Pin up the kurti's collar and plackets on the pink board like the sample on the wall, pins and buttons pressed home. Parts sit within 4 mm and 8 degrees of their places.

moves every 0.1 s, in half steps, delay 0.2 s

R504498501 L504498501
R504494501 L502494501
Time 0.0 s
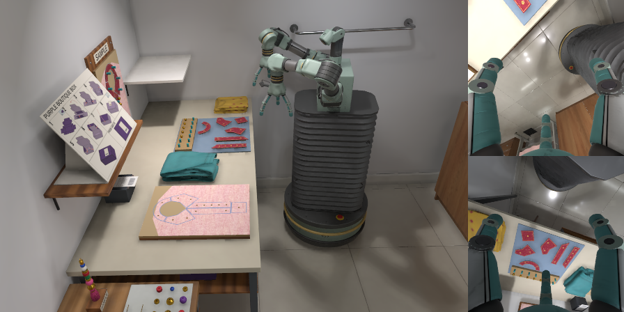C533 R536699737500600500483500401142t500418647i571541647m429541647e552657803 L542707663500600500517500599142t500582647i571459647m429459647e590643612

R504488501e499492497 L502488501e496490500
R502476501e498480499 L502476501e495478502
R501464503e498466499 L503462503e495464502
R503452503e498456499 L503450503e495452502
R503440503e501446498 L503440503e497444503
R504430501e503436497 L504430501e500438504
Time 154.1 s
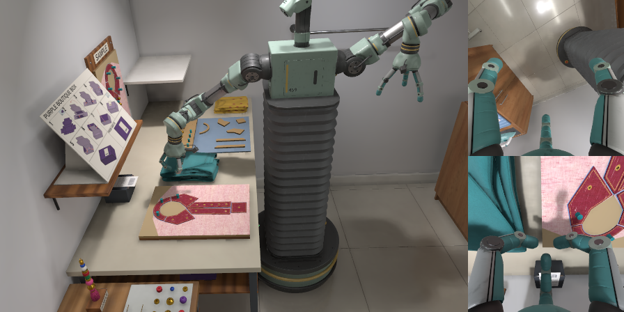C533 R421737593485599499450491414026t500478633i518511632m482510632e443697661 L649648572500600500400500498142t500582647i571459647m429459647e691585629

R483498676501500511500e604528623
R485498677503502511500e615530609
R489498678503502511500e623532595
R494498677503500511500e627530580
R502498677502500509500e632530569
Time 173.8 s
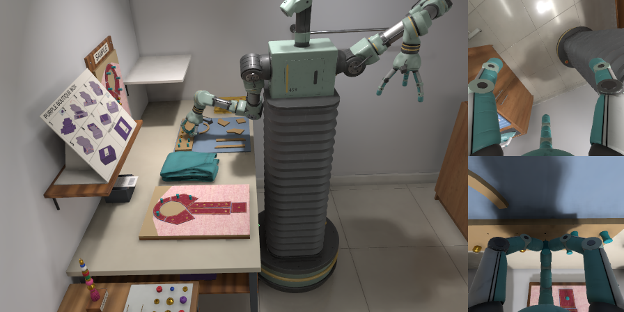C533 R422756701458591501453480414007t500487632i511506632m492505630e514717690 L650648572500600500400500498142t500582647i571459647m429459647e691585629

R481418405500500494500m515490487e450486515
R476420379500500492500e434486514
R472434357500500492500e415488505
R469452344500500492500e402492493
R470472336498500491500e396496479
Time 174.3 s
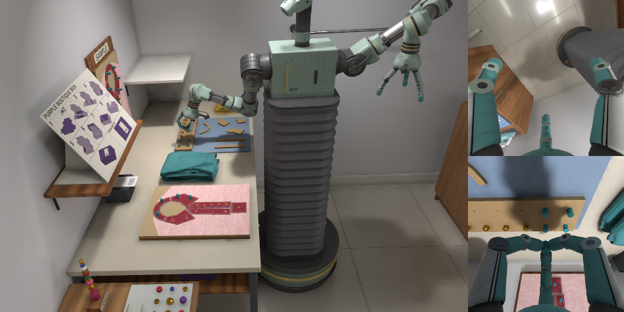C533 R419740683462592501453481414007t500487632i512505632m492505630e505714693 L650648572500600500400500498142t500582647i571459647m429459647e691585629

R470486334498500491500e389498465
R473494332498500491500e386498453
R478496329498500491500
R486496330498500491500e374470462
R496496331498500491500e369456463
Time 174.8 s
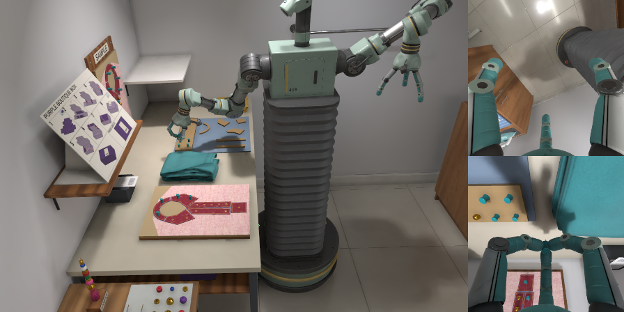C533 R414737650467594501452484414007t500487632i512505632m492505630e483714686 L649648572500600500400500498142t500582647i571459647m429459647e691585629

R512498331498500491500e363438463
R526498333498500491500e368440444
R542498337498500491500e379446426
R553498341499500489500t500514489i480489481m514490488e392456405
R567498344499500489500e403460394
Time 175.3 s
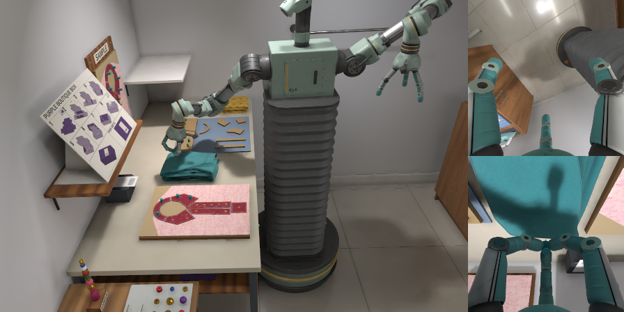C533 R416737616472596501451487414007t500487631i512505632m492505630e457704677 L649648572500600500400500498142t500582647i571459647m429459647e691585629

R580498350498502491500e412460384
R594498360498502491500e424460379
R605500370498500491500e438464372
R617504379498500491500e455472367
R626508386499500489500e476488364
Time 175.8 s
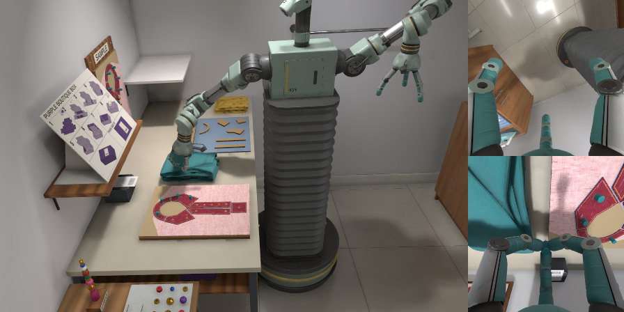C533 R431738586478598501450489414007t500487632i511505632m492505630e440696654 L649648572500600500400500498142t500582647i571459647m429459647e691585629

R634514394499500489500e499506365
R640518402499500489500e519520366
R646524410496500491500e531524369
R649530415496500491500e548536374
R649536422498500491500e560542382
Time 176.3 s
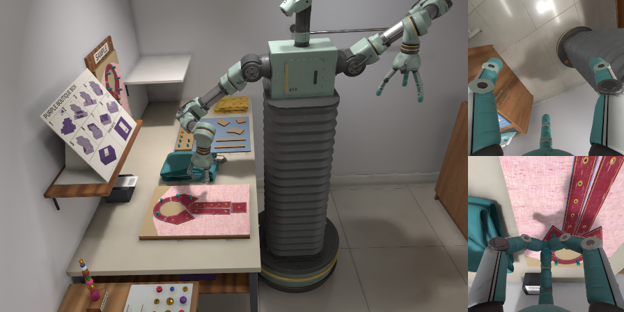C533 R457741565484599501449493414007t500487632i511505632m492505631e438695628 L649648572500600500400500498142t500582647i571459647m429459647e691585629

R643540426499498489500e570542391
R629540435498498491500e576544407
R611542444498498491500m514489489e578548431
R582544461e572550458
R555544476e561546482
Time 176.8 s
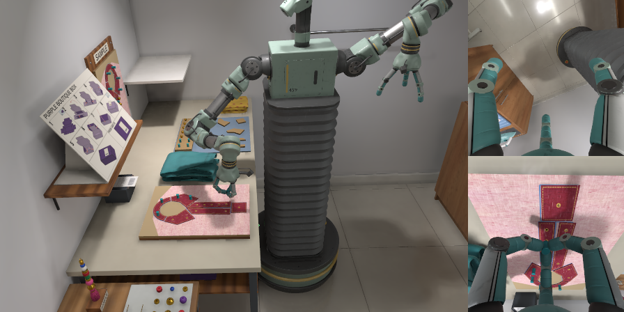C533 R484750550489599501449495414007t500487632i511505632m492504631e451703607 L649648572500600500400500498142t500582647i571459647m429459647e691585629

R528536489
R511528497
R504516501
R500510500
hold
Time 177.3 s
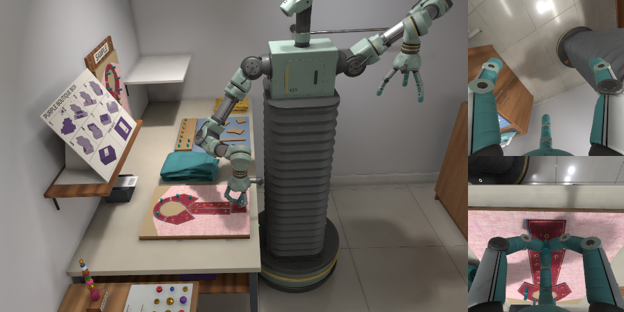C533 R491757547491600500449496414007t500487632i511505632m492504631e459710605 L650648572500600500400500498142t500582647i571459647m429459647e691585629

hold
R499498502
hold
hold
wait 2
R499496504t501515488m513490489
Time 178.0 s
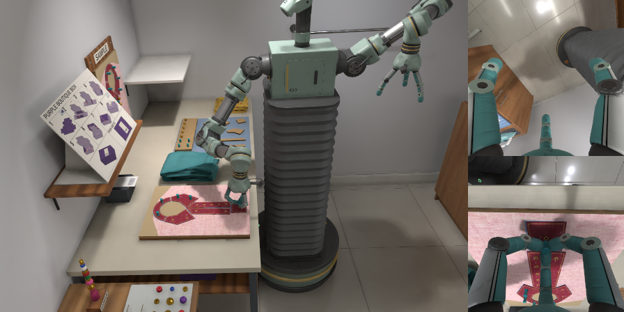C533 R491758547491600500449495414007t500487632i511505632m492504631e460710606 L650648572500600500400500498142t500582647i571459647m429459647e691585629

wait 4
R500500500
R500502500
hold
R500502500
R499504502
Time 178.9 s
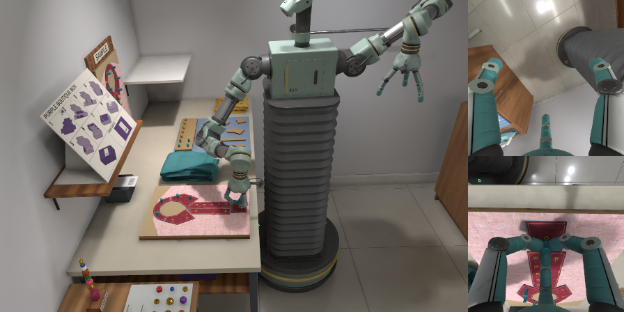C533 R491758547491600500449495414007t500487632i511505632m492504631e460710606 L650648572500600500400500498142t500582647i571459647m429459647e691585629

R499506504
R499508504
R499506504
hold
hold
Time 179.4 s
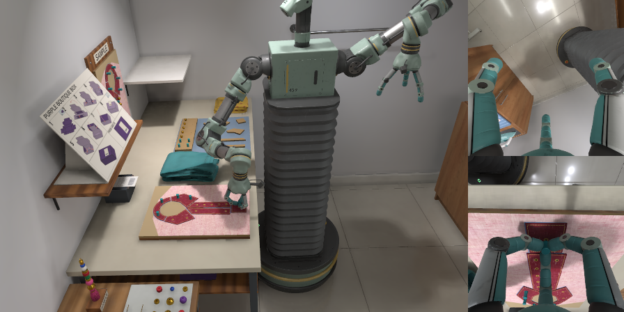C533 R491759547491600500449495414007t500487632i511505631m492504631e460711606 L650648572500600500400500498142t500582647i571459647m429459647e691585629

R499502502
hold
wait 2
R499510504t501515487i480489480m513491490
R499518504
R499526504
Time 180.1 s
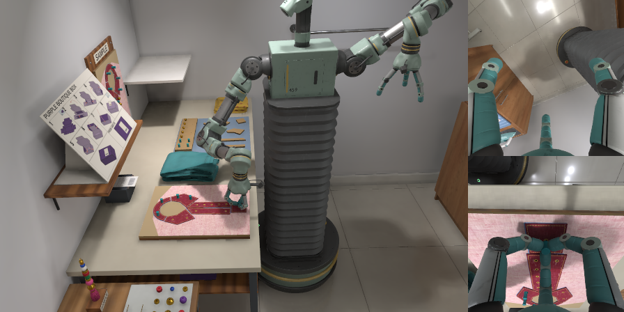C533 R491760547491600500449495414007t500487631i511505631m492504631e460711607 L650648572500600500400500498142t500582647i571459647m429459647e691585629

R499530504
R499532504t501514489i481488481
R497532503t501514490i482488483m516491488
Rt500513492i483489486m519491483
R497524503
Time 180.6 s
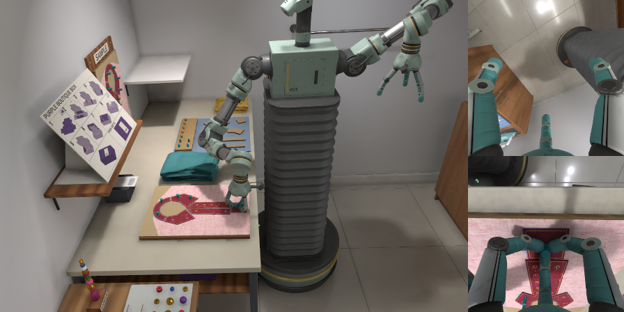C533 R492763547491600499449495414007t500487629i510506629m490503631e462713608 L650648572500600500400500498142t500582647i571459647m429459647e691585629

hold
hold
hold
R497510503e509508505
R497498503t500510495i486492491m515493489
R497492503t500503498i495497497m506497496
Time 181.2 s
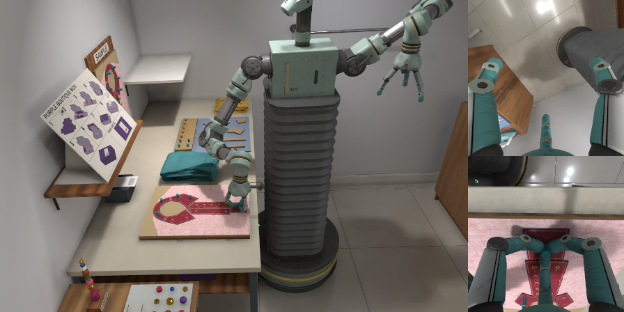C533 R492763547492600499449495414007t500487629i510506629m490503630e462713608 L650648572500600500400500498142t500582647i571459647m429459647e691585628

R497488503t500499500i500500499m500500499
R497486503t500498500i501501500m499501500
R499482504t500497500i502502500m498502500
R499470502t500496499i503502499m497502499
R499456504t500494501i506503501m493505500
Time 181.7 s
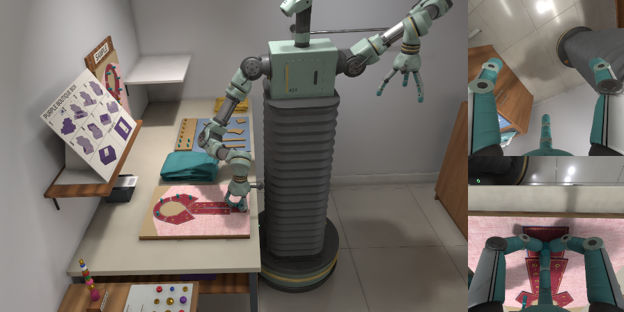C533 R491761547491600500449496414012t500484630i512507630m489504631e461713608 L649648572500600500400500498142t500582647i571459647m429459647e691585629

R485446508t500496502i506503502m494505501
R465442519i504502503m496504502
R436442534499500502500t500499502e436452521
R409444549501502504500m499501501e423446545
R386448565500500506500e414438569
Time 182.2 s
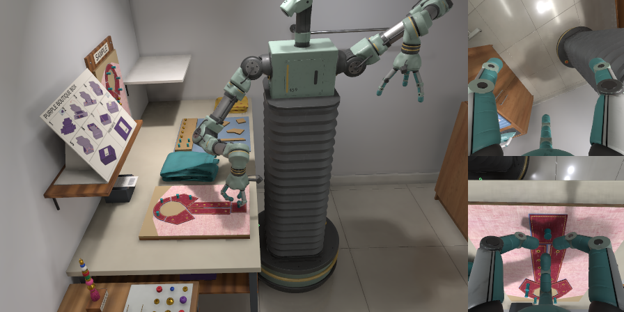C533 R487752549491600500449495414025t500479632i518510632m482510632e454706607 L650648572500600500400500498142t500582647i571459647m429459647e691585629

R368450577500500508500e408430588
R358452583500500508500e411422602
R355454586502500509500e421418611
R359460589502500509500e434418616
R363466594502500509500e451426623
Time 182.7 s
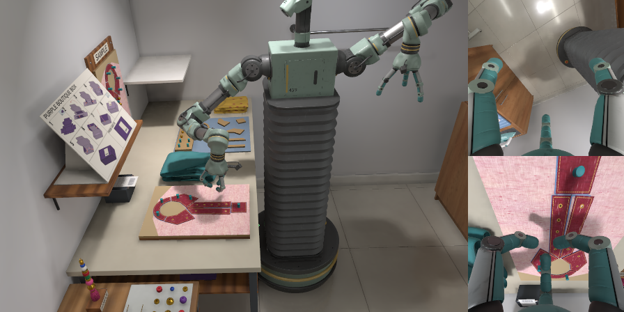C533 R462743563486599500449493414026t500479633i518511632m482510632e436692625 L649648572500600500400500498142t500582647i571459647m429459647e691585629

R372474601500500508500e473448632
R376478606500500508500e498478639
R381484618500500508500e524504644
R386488630501500511500e545522644
R397492645501502511500e564532649
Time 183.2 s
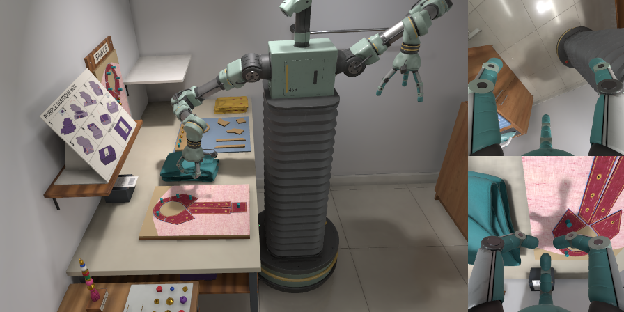C533 R439738580482598500450491414026t500479633i518511632m482510632e431683646 L649648572500600500400500498142t500582647i571459647m429459647e691585629

R408494655501502511500e579534645
R425498664501502511500e591534640
R438498669501500511500e604530633
R453500672501500511500e613528623
R465498675502500509500e621524615
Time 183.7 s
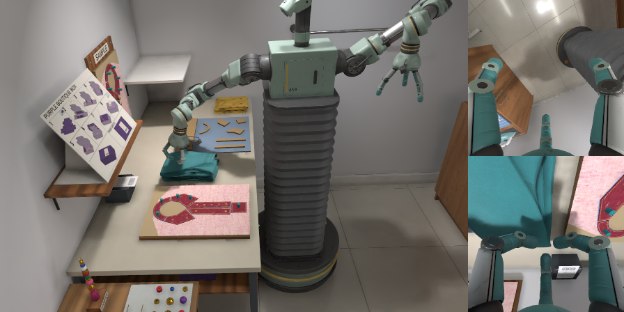C533 R420737608477597499450487414026t500479633i518511632m482510632e443689675 L649648572500600500400500498142t500582647i571459647m429459647e691585629

R482498676502500509500e637536597
R496498677502500509500e650542580
R512498678501500511500e658536572
R525500675502502509500e658522565
R536504674502502509500e658510559
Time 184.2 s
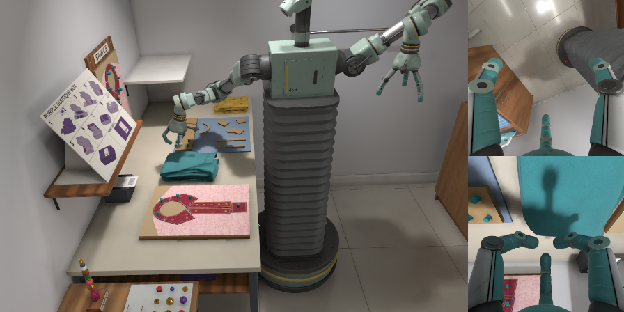C533 R414737646471596499451484414026t500479633i518511632m482510632e474697700 L649648572500600500400500498142t500582647i571459647m429459647e691585628

R544510668502500509500e657506547
R547534657502500509500e654518523
R546560640502500509500e642530497
R537584610502500507500e617542475
R527594580502500507500e588544462
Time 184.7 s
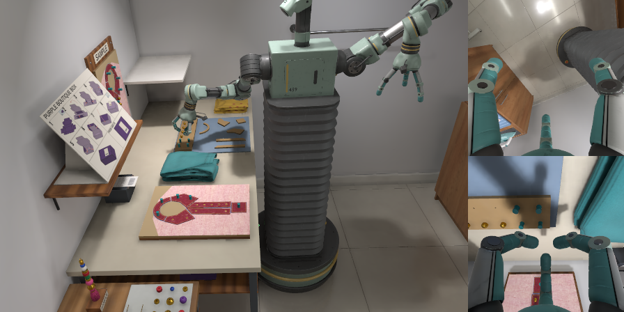C533 R421740676466594500452482414026t500479633i518511632m482510632e498699708 L650648572500600500400500498142t500582647i571459647m429459647e691585628

R517586551e556540462
R509572527e532534467
R503548511e515522477
hold
hold
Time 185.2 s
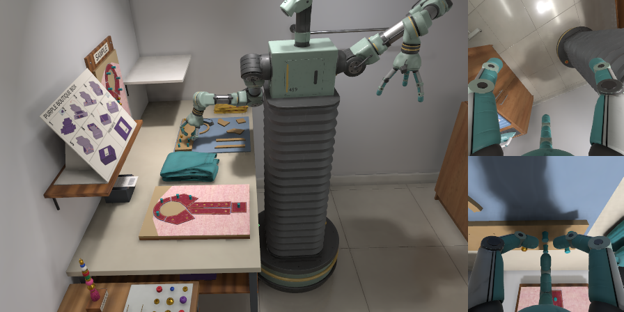C533 R426757689462593500452481414026t500479633i518511632m482510632e516707701 L650648572500600500400500498142t500582647i571459647m429459647e691585629

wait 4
R498500499
hold
R499500498
R498500499
hold
hold
R487508501
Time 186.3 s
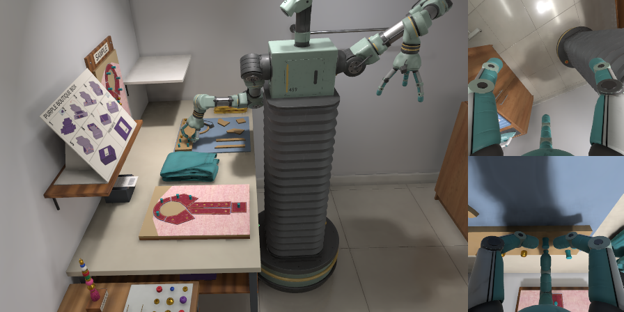C533 R426758689462593501452481414026t500479633i518511632m482510632e516708701 L650648572500600500400500498142t500582647i571459647m429459647e691585629

R479516500
R479522500
R485522500t500505500i497498500m504498500
R494516500i491495500
Rt500505500i496498500m504498500
Rt500504500i496497500m504498500
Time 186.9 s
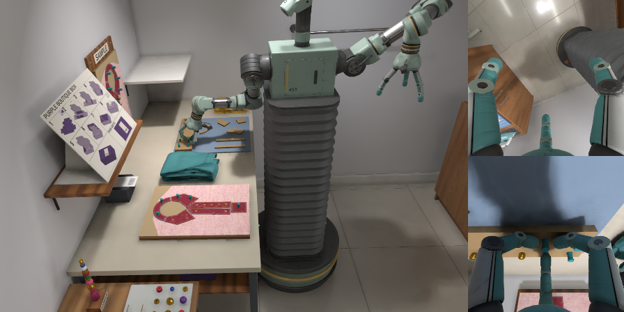C533 R423762689462593501452481414022t500481633i517510633m483509633e514709699 L650648572500600500400500498142t500582647i571459647m429459647e691585629

Rt500503500i497498500m504498500
Rt500504500m504498500
Rt500500499i499499499m501499499
R498500501t500501498i497498497m504498497
Rt500503497i494496495m506496495
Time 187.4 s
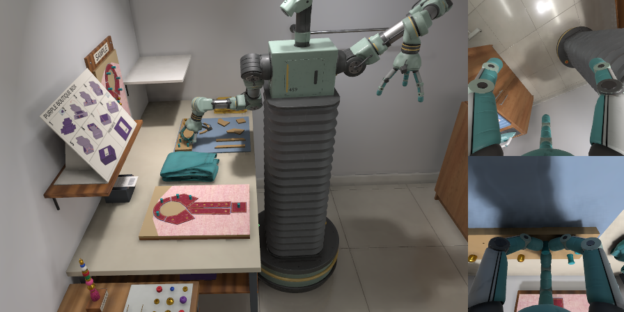C533 R423762689462593501452481414011t500487633i511506633m488507633e514709699 L650648572500600500400500498142t500582647i571459647m429459647e691585629

Rt500503498i495497496m505497496
Rt500502499i496498498m503498498
R498492501
R498486501
R499476502499500504500i496498497
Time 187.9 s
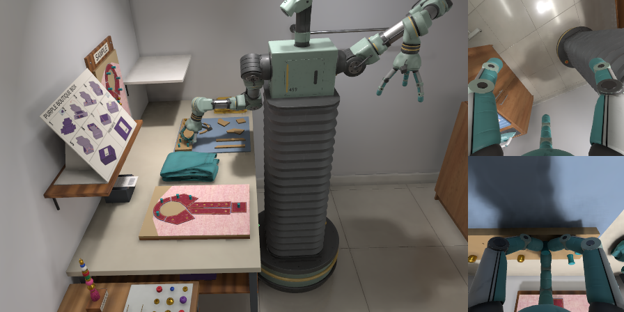C533 R423762689462593501452481414010t500486632i511506632m489506631e514709699 L650648572500600500400500498142t500582647i571459647m429459647e691585629

R500472500500500508500
R500476500500500508500
hold
hold
hold
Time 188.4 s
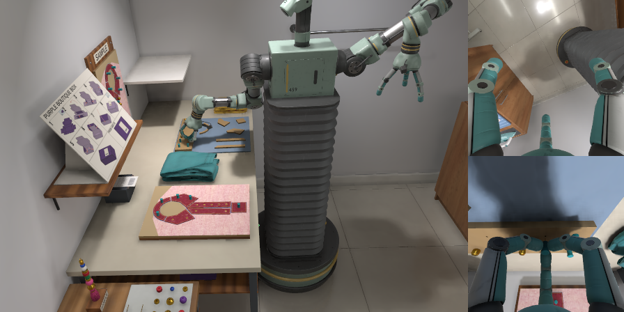C533 R423758689459591501453480414010t500486632i511505632m489506631e515708700 L650648572500600500400500498142t500582647i571459647m429459647e691585629

R500500500m502498499
Re504506493
hold
hold
hold
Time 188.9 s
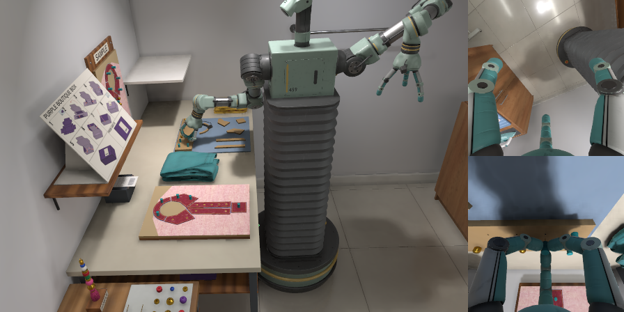C533 R423758689459591501453479414010t500486632i510505632m489506632e516708700 L650648572500600500400500498142t500582647i571459647m429459647e691585629

R498478499t500505497i493496495m506496496
R497456495t500509494i488493491m511494492
R491430479t500510493i487493489m512493491
R486414454499500496500
R476408425500500494500i487493489m509494493e421468530
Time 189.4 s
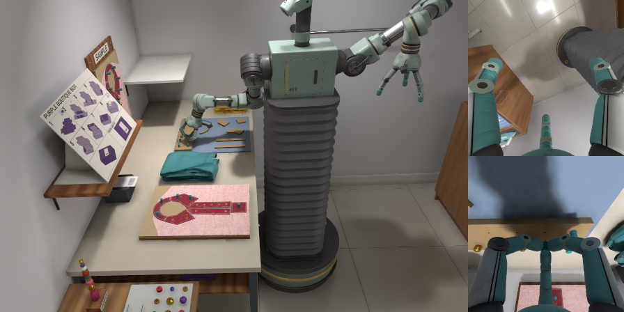C533 R423755689459591501453479414008t500487631i510505631m490505631e515708700 L650648572500600500400500498142t500582647i571459647m429459647e691585628

R467412395500500492500e390468521
R460436368498500491500e369480500
R456460353501500490500e357488478
R460482341499500489500e352496456
R465492336501500490500e353498440
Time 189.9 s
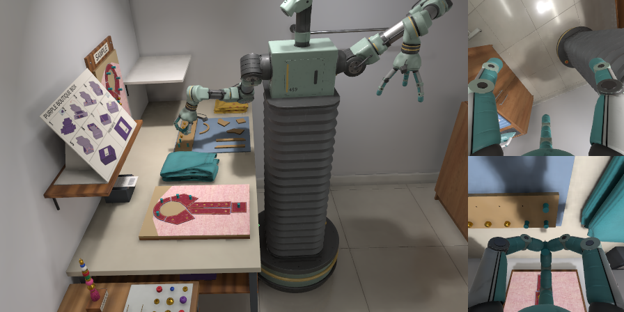C533 R417738671462593500452481414007t500487631i510505631m491505630e495702705 L650648572500600500400500498142t500582647i571459647m429459647e691585629

R475496333498500491500e358496429
R487498332500500492500e365494420
R500496332498500491500t500510493i487492489m508493494e371488414
R514496333498500491500e377482405
R528496335498500491500e383476398
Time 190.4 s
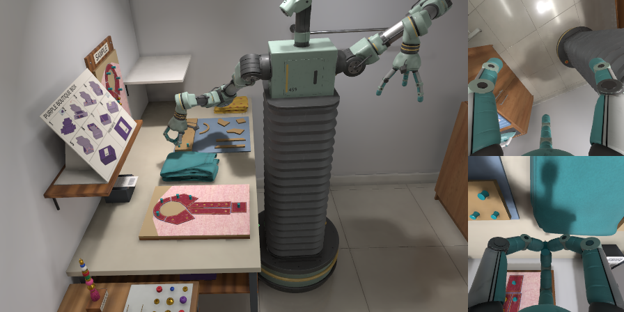C533 R412737638469595501451484414007t500487631i510505631m491505630e467701691 L649648572500600500400500498142t500582647i571459647m429459647e691585629

R541496339499500489500e391472392
R555496343499500489500t500511492i486491487m509493493e399468386
R566496348499500489500t500512491i484490485m511492492e407464380
R581498354498500491500t500514490i482489483m513491490e417462375
R593498362498500491500t500514489i481489482m514490489e429462370
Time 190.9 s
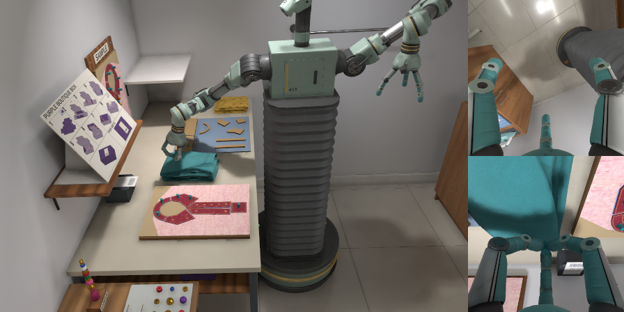C533 R417737608474597500451487414007t500487631i510505631m491505630e449697674 L649648572500600500400500498142t500582647i571459647m429459647e691585629

R603502371498500491500e442468365
R611504378499500489500e461478360
R618512384499500489500e484498358
R621518387499500489500e507520358
R625526390499500489500e533542362
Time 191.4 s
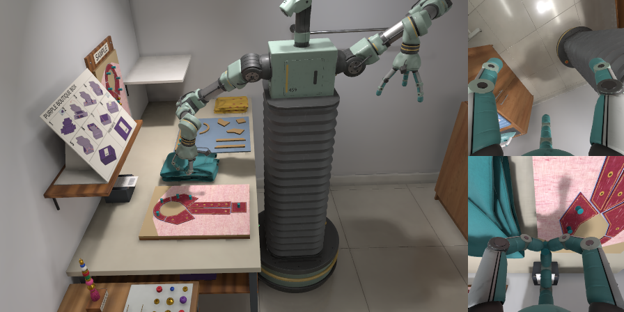C533 R438738578480598501450490414007t500487631i510505631m491505630e434689643 L649648572500600500400500498142t500582647i571459647m429459647e691585629

R626532392499500489500m513490490e556560368
R626536394499500489500e573568375
R621540397496500491500e586570385
R609542408498500491500t500512491i485491486m508492494e590566403
R592544424498498493500t500511492i485491487m507493495
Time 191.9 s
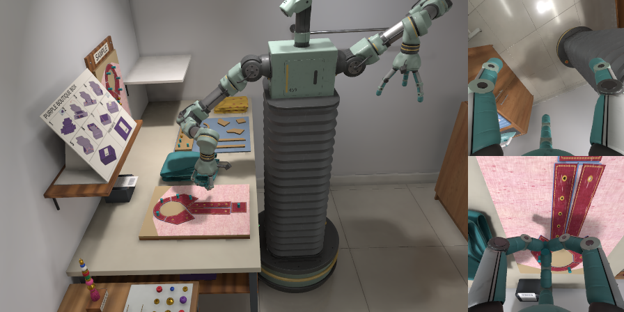C533 R462745557487599501449494414007t500487631i510505631m491505630e443700617 L649648572500600500400500498142t500582647i571459647m429459647e691585629

R567546446t500513490i483490484m509491493
R543546466t500510492i486492488m506493496
R523538484499500498500
R510528494
R502516499
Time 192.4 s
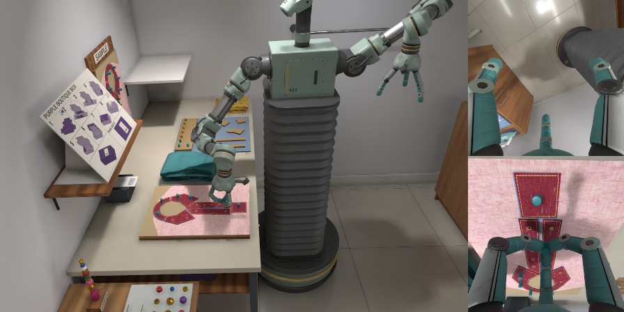C533 R476753544490600501449495414007t500487631i510505631m491505631e456708607 L650648572500600500400500498142t500582647i571459647m429459647e691585629

R500508500
hold
R499500502
hold
hold
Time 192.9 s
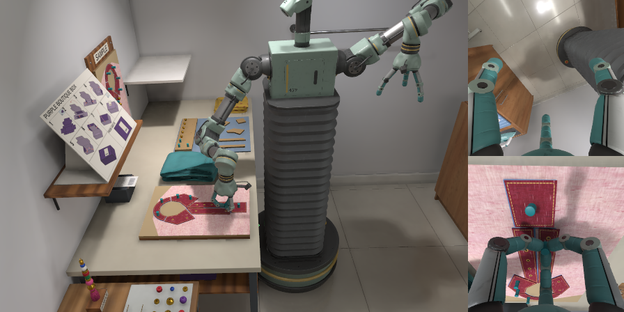C533 R478757543491600500449496414007t500487631i510505631m491505631e459711608 L649648572500600500400500498142t500582647i571459647m429459647e691585629

hold
hold
hold
R501496502
Rt501511491i486491487m506494496
R501496504
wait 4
R499496496
